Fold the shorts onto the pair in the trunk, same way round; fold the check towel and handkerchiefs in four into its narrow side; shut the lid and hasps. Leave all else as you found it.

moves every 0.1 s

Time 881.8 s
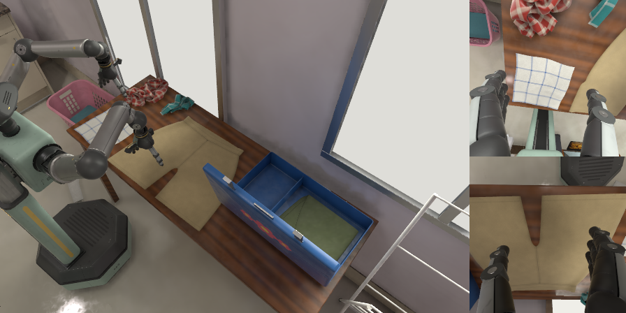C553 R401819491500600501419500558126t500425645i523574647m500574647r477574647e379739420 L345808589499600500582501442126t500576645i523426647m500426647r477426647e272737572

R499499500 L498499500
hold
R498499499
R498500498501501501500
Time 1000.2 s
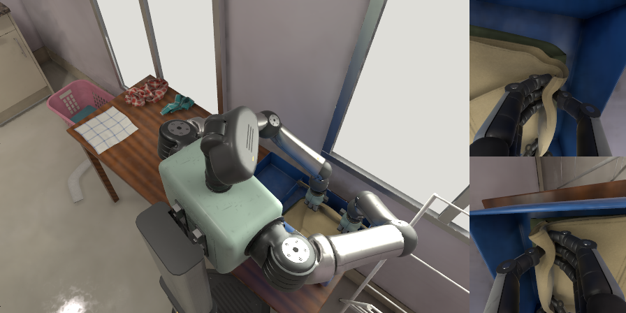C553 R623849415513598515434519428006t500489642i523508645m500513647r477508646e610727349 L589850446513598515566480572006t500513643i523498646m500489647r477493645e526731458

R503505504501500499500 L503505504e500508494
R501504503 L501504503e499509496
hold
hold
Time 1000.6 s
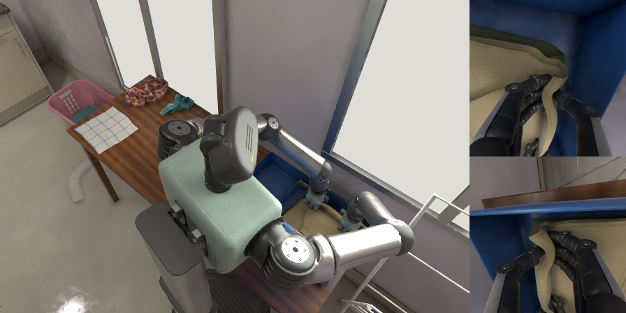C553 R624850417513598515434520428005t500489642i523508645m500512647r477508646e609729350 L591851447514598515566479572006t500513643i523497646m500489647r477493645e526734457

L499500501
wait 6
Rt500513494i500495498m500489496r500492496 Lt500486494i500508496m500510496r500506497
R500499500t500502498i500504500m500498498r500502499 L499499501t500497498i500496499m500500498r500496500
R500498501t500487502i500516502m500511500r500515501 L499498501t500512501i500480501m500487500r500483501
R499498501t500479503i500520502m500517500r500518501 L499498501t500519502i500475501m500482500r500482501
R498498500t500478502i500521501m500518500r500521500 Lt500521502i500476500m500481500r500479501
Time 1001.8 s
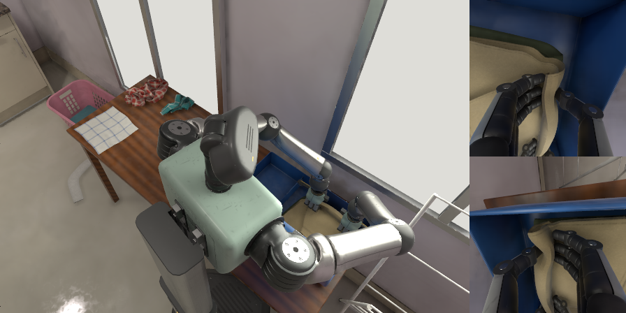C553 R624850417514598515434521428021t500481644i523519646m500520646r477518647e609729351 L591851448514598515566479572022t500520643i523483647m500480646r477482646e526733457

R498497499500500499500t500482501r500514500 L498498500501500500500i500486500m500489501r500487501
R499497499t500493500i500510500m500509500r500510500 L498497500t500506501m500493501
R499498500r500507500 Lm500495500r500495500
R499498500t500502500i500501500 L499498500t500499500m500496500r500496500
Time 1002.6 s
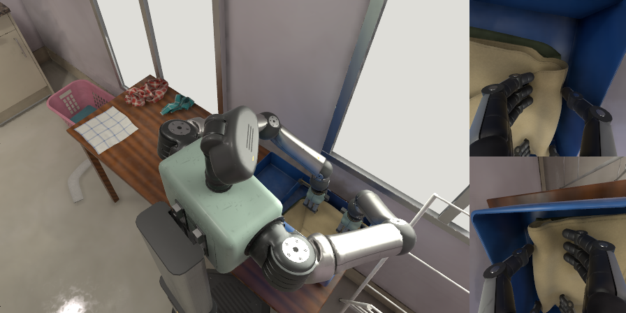C553 R624849417514598515434521428048t500468645i523532646m500533646r477534646e609728350 L591850448514598516566479572047t500532645i523470647m500467647r477468647e526733457

Rr500498500 Lm500502500r500501500
Rr500497500 Lr500502500
hold
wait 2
R498495500 L498495501
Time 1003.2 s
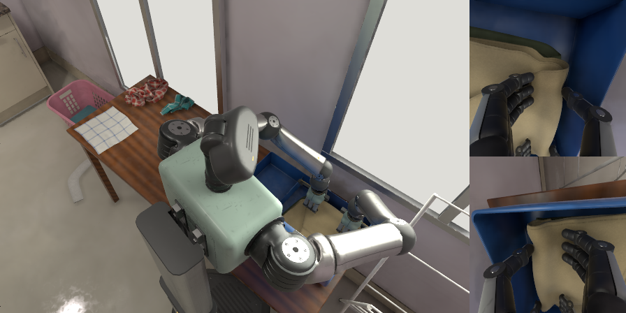C553 R624849417514598515434521428045t500468645i523531646m500531646r477531646e609728350 L591850448514598516566479572046t500532645i523470647m500469647r477469647e526733457

R498491500 L498491501
R499487500 L499487500
R498483500 L498483499
R498479499500501500500 L498479500499500500500
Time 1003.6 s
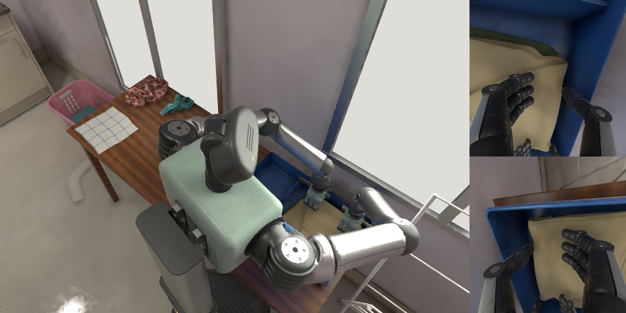C553 R624843418514598516434521428045t500468645i523531646m500531646r477531646e611725349 L591845448514598516566479572046t500532645i523470647m500469647r477469647e526729460

R498477498499501501500 L498476500
R498475499498500502500 L497475498498500501500
R496475498498500502500 L496475498497500502500
R496476496497500502500 L495476497497500503500
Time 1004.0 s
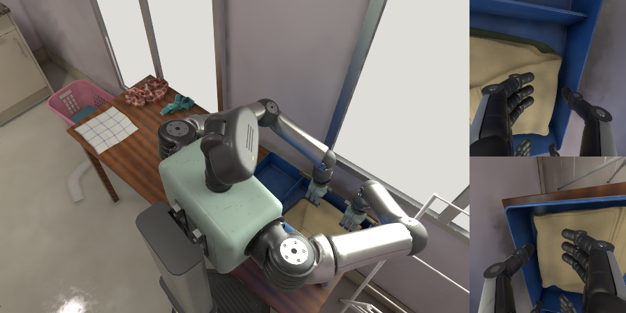C553 R623833417512598514433518428045t500468645i523531646m500531646r477531646e613718346 L590834447513598513566482573046t500532645i523469647m500469647r477469647e525723464

R495475495497500502500 L494475495497500503500
R493476494497500503500 L493476494497500503500
R493477493497500503500 L492477493497500503500
R493480493497500502500 L493479493498500502500
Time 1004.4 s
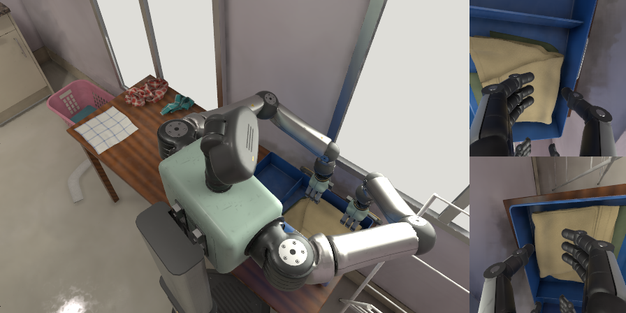C553 R621824414509599510433513427045t500468645i523531646m500531646r477531646e614712344 L588825445509599509567487573046t500532645i523469647m500469647r477469647e524716467

R493483494498500501500 L494483494498500502500
R495487496498500501500 L495488496
R496491497 L495491497
R497495499499500501500
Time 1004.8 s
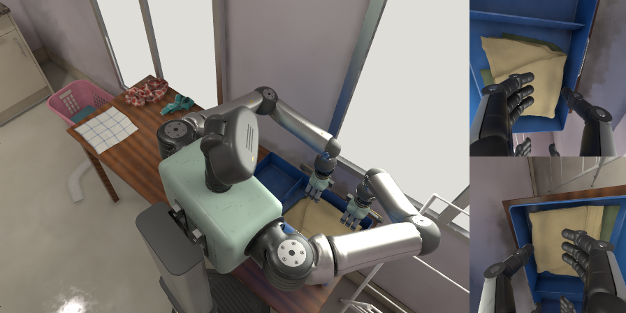C553 R619817412507600507432510427045t500468645i523531646m500531646r477531646e615709343 L586818442506600507567490574046t500532645i523469647m500469647r477469647e523713469

hold
hold
hold
hold
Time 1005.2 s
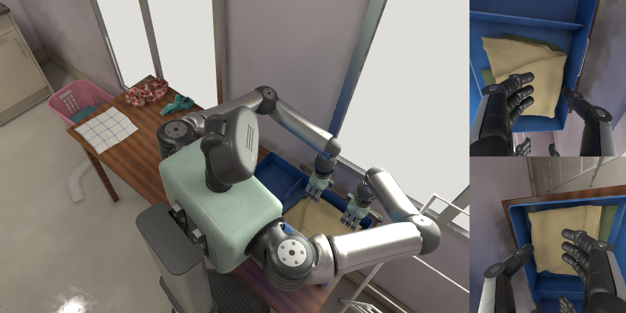C553 R619817412506600506432509427045t500468645i523531646m500531646r477531646e614709343 L586818442506600507567491574046t500532645i523469647m500469647r477469647e523713469

R498495499e500496503 L498494499499500500500
R497491498e500493501 L497488499e501492501
R496486497 L496482500499500501500e500485501
R496482497499500501500 L495478500e500486502
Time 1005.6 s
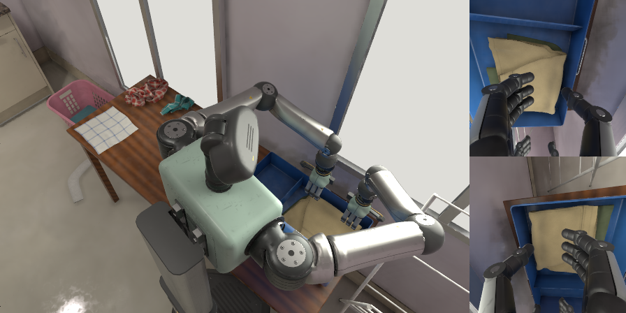C553 R618813411506600506432509427045t500468645i523531646m500531646r477531646e615706342 L585812442506600506567492574046t500532645i523469647m500469647r477469647e523709470

R495478497 L493474500499500501500
R494474497499500501500 L492468502498500501500
R493471497499500501500 L490464504498500502500e494472506
R492469497498500501500 L488464505498500502500e493466505
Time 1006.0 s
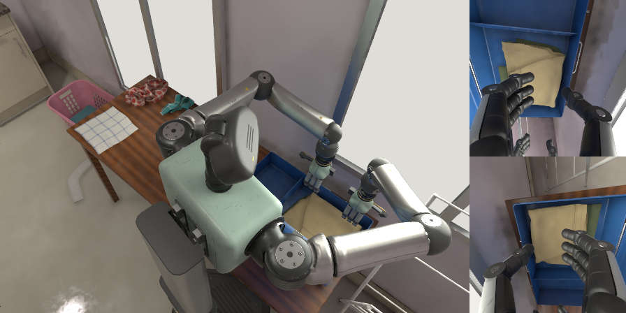C553 R616803410504600505432507427045t500468645i523531646m500531646r477531646e615700339 L582800443504600504567495574046t500532645i523469647m500469647r477469647e520700473

R492469499498500501500 L487466506499501502500e491466505
R492470501498500501500 L486469509499502501500e489470506
R492472503498501501500e497480505 L485471512499502501500
R490473505499502501500e495477508 L483473515499502501500
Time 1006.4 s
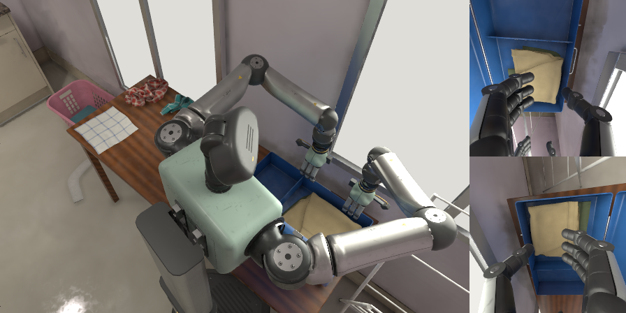C553 R613789410503600503431504427045t500468645i523531646m500531646r477531646e614692340 L576785448502600502569497572046t500532645i523469647m500469647r477469647e514687477

R487473507499503501500e495479509 L481473517499503501500e480481512
R485474509499503501500e493479512 L479473519500503501500e479474509
R483475510499503500500e491477514 L476475521500503501500e475476510
R481476511500503500500e491482514 L475477523e472483513
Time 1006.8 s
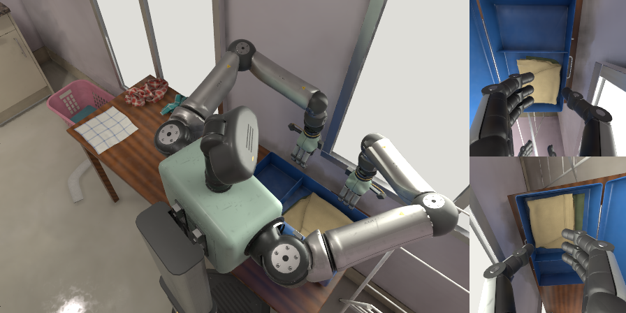C553 R606778414502600502428503431045t500468645i523531646m500531646r477531646e611682343 L567774456501600501572498569046t500532645i523469647m500469647r477469647e503677482

R478476514500503501500e491483516 L473478526499502501500e470487514
R476478515499502501500e488480519 L472479529500503501500
R475479517499502500500e486481521 L470481532500503500500
R474480517499503500500e487486521 L469484532500503500500
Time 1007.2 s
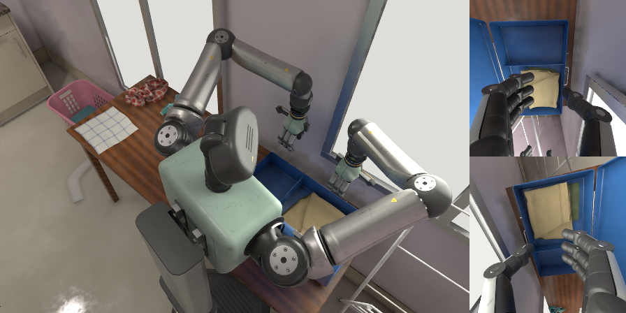C553 R596768421501600501425502433045t500468645i523531646m500531646r477531646e606673351 L554765470501600500575499566046t500532645i523469647m500469647r477469647e488671489

R475482516500503501500e485484520 L471487530500502501500e470487506
R477485514500502501500e485484518 L474489527500502501500e475486502
R481488511500502500500 L479492523500502501500e478493503
R484490510 L482494520
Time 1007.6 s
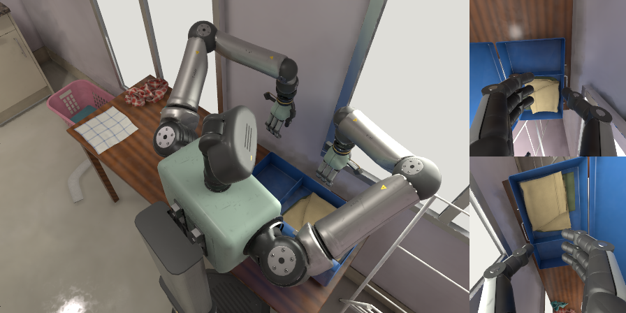C553 R586762428501600500423501436045t500468645i523531646m500531646r477531646e601667358 L543761482500600500577500564046t500532645i523469647m500469647r477469647e474667492

R488493508500501501500 L486496515500501501500
R492495505 L490497510
R496498502 L495498504
R498499499
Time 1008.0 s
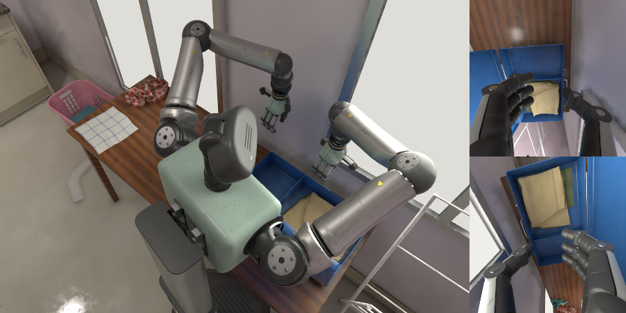C553 R583761431500600500423500437045t500468645i523531646m500531646r477531646e599666361 L540761486500600499577501563046t500532645i523469647m500469647r477469647e469667493

L500499498
hold
hold
hold
R500499499
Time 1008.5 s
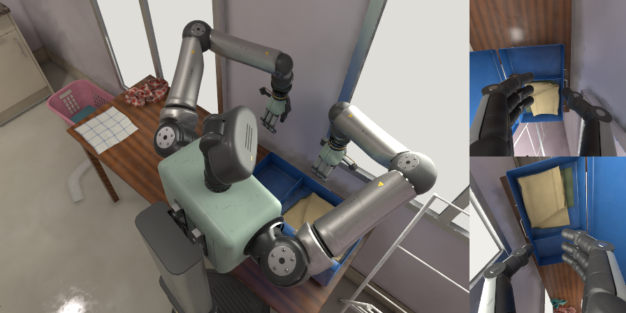C553 R583761430500600500423500436045t500468645i523531646m500531646r477531646e599666361 L540761486500600499577501563046t500532645i523469647m500469647r477469647e469667493

R501499498 L500499498
hold
hold
hold
hold
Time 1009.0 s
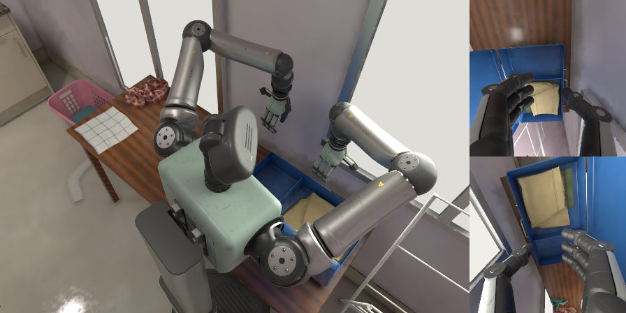C553 R584760430500600500423500436045t500468645i523531646m500531646r477531646e599666361 L540761486500600499577501563046t500532645i523469647m500469647r477469647e469667493

B500501500
B499504501
B498509501
B497515502
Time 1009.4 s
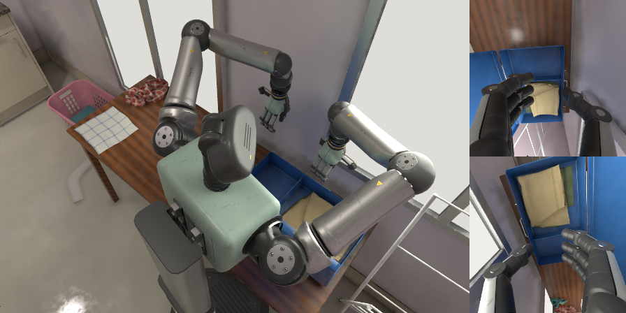C553 R582761431500600500423500436045t500468645i523531646m500531646r477531646e597666362 L538761487499600500577501564046t500532645i523469647m500469647r477469647e468667494

B496520502
B495524503
B494528504
B494532504
